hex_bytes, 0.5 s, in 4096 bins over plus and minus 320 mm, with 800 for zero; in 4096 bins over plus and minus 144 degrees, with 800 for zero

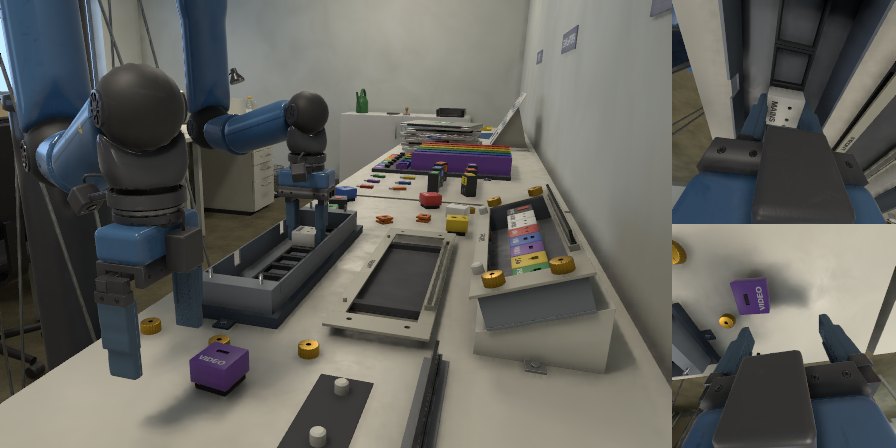R -171 250 461, 0 100 0, -28 0 -96, 94. L -50 281 923, 0 100 0, 96 0 -29, 44. Base. Camera 1118, 0 27 96, 100 -2 0

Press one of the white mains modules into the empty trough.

8008008008008008000008027FF869800800800A46800800800
